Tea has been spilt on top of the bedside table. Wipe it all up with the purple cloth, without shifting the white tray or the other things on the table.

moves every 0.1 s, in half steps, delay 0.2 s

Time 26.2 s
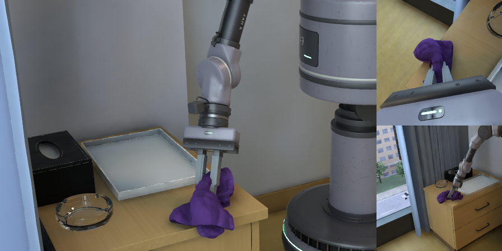C519 R504646541485586452405501530016e546520603

R498422504
R498412508
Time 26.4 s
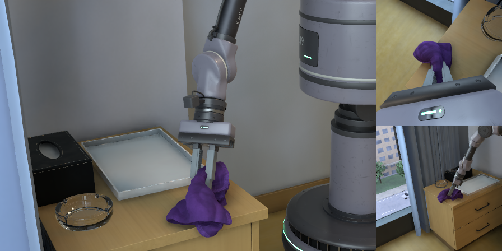C519 R502642541485586452405500531016e545518604

R493416521501504498500
R480432542501510498500
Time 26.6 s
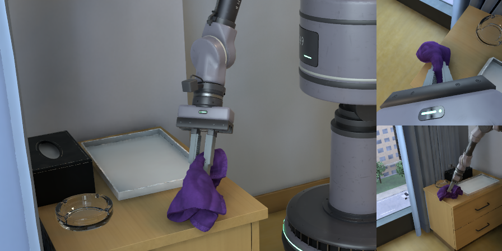C519 R501632541484586452405500531016e545510604

R467456566501516498500
R456478583500520500500
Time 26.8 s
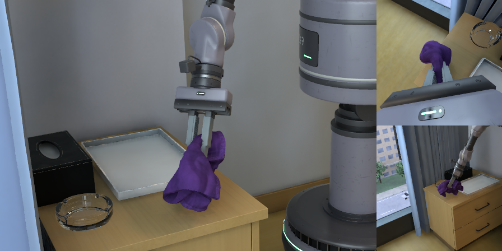C519 R500624544483586452406500533016e545501606

R449492593500524500500
R447500596502526501500
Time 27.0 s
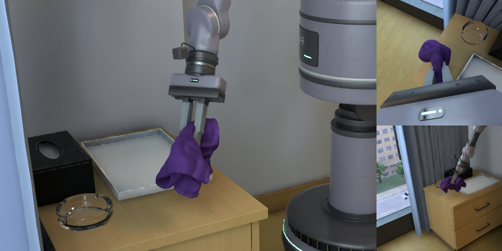C519 R496620552481586454408501540016e544495610

R448502599502526501500
R448500599502526501500
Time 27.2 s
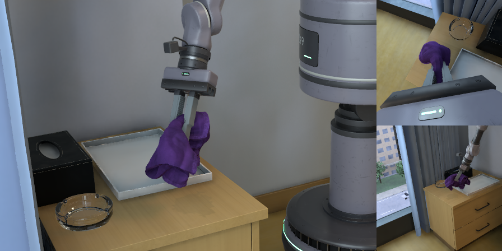C519 R490619563476586455412501548016e541492615

R446500598503526499500
R445502595503526499500
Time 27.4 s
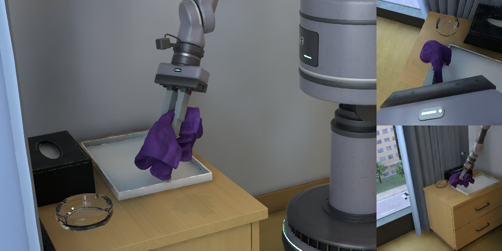C519 R484619573472586458417500556016e538491620

R448502590500526500500
R457508577500522500500
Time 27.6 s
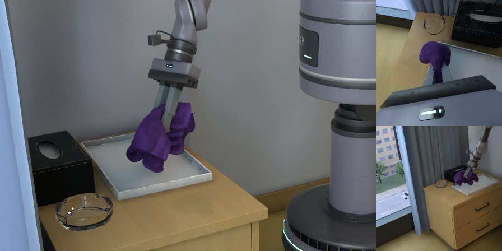C519 R479619584469587461422501563016e535490626

R469518554502516501500
R481524528
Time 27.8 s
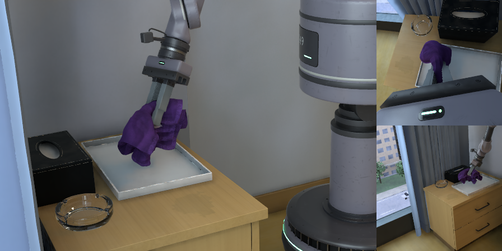C519 R474620594466587463428501570016e533490631

R490526511
R496520503
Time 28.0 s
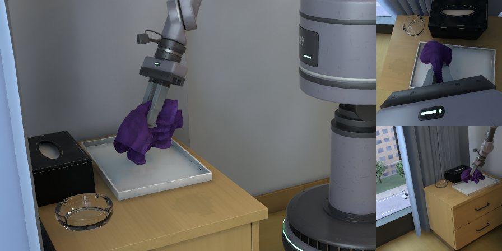C519 R471622599464587466431501573016e531492634

R500510500
hold
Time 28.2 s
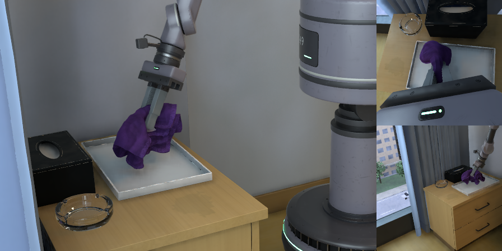C519 R470625599464587466432500573016e530495635

R500500500500502500500
hold
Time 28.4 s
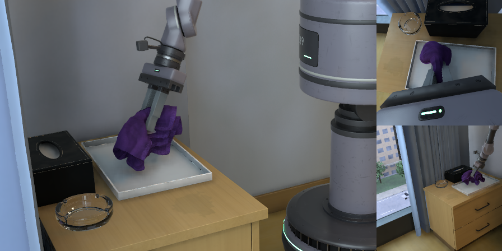C519 R470626599464587466432500573016e530496635

hold
hold
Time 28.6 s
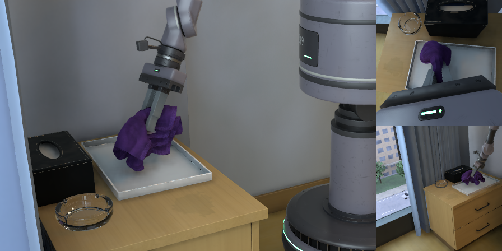C519 R470626599464587466432500573016e530496635

hold
hold
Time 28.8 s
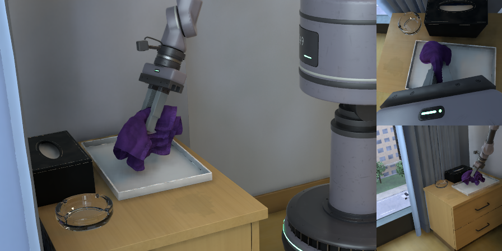C519 R470626599464587466432500573016e530496635

hold
hold
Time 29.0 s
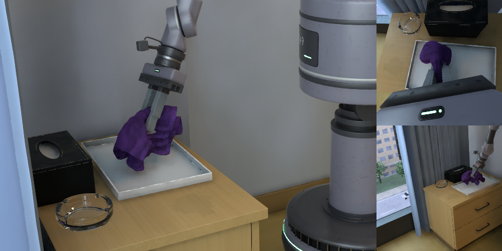C519 R470626599464587466432500573016e530496635

hold
hold
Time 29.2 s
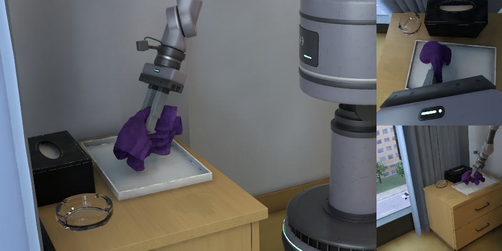C519 R470626599464587466432500573016e530496635

R498508499
R498518499
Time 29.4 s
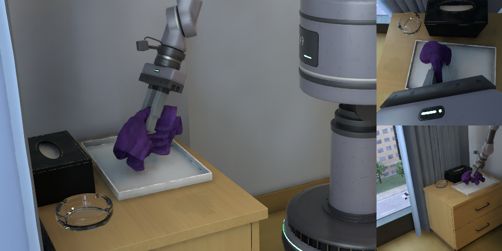C519 R470626599464587466432500573016e530496635

R500534500
R500546500
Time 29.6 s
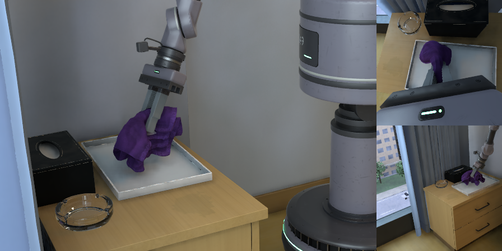C519 R470627599464587466432500573016e529496635

R497546501
R497540501499502502500
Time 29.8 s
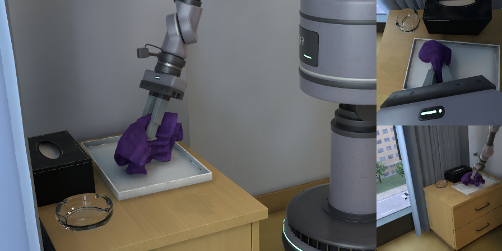C519 R470632599464587466432500573016e529499634

R498530499
R498520499
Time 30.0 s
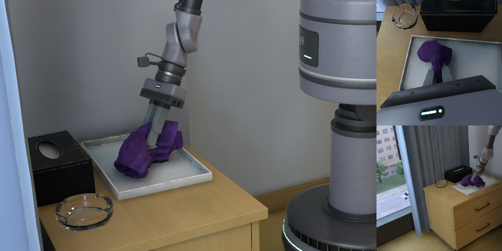C519 R470637599464587466432500573016e528504634

R500512500
hold
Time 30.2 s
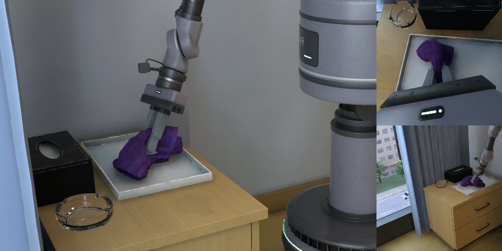C519 R470640599463587466432500573016e527508634

hold
hold
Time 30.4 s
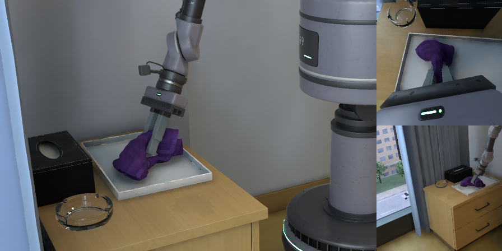C519 R470641599463587466432500574016e527509634

R499496502500500500531
R499494502
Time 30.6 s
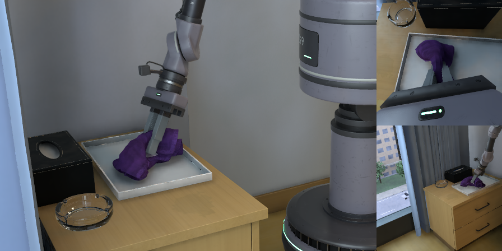C519 R470641599463587466432500574016e527509634

R498494499
R500492500
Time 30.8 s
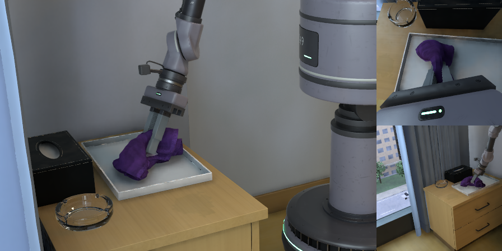C519 R470640599463587466432500573017e527509634

R502486501
R504478502
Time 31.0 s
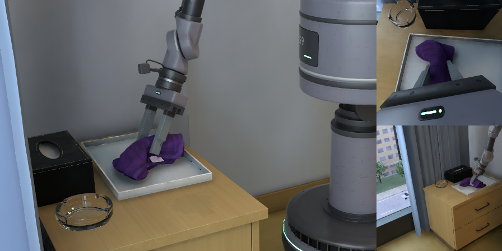C519 R470639599463587466432500573047e527508634

R504460505
R506444506500500500531
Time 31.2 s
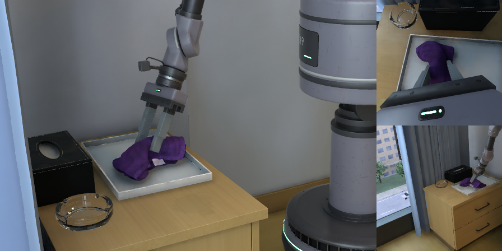C519 R470638599463587466432500574047e527507634

R511430510
R514424512
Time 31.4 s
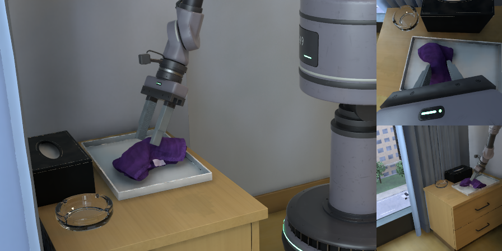C519 R471632600463586466432500574047e528503634

R516426513
R514434512
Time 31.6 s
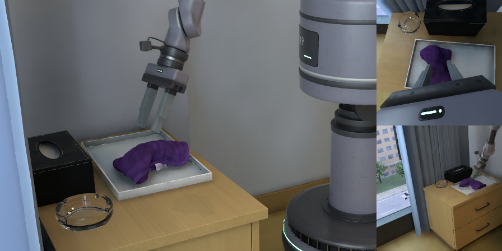C519 R472624601463586466432500574048e530495635

R511452510
R506472506
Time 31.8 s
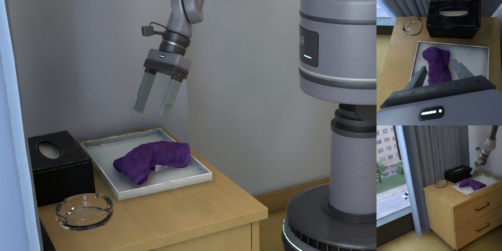C519 R474616602463586466432500574078e532487637

R504488502
hold
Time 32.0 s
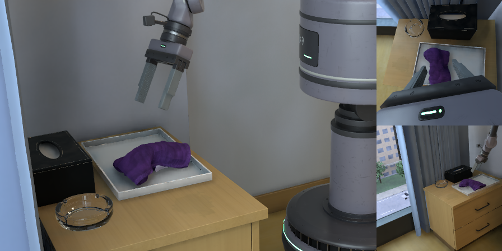C519 R474611603463586466432500574078e534482638

hold
hold
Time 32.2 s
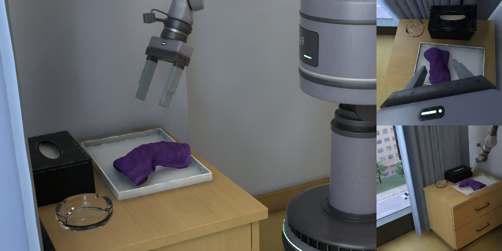C519 R475611604463586466432500574078e535481638

hold
hold
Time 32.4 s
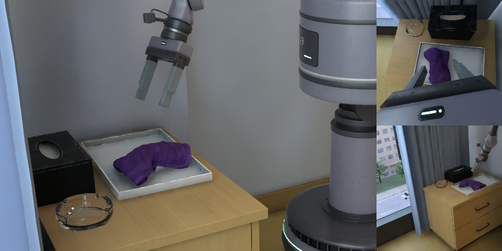C519 R475611604463587466432500574078e535481638

hold
hold
